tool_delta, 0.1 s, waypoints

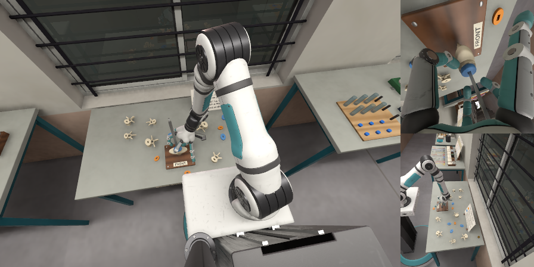R -122 831 368, -47 83 -31, -69 -56 -46, 56, tips 0 -36 136, 108 -35 134, 21 29 137, -21 29 138, -112 -36 130. Base. Camera 941, 0 88 48, 100 0 0

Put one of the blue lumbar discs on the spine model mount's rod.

R501470467500500500502t500499501i504499496m500501500r500500500l500500500 B500501500
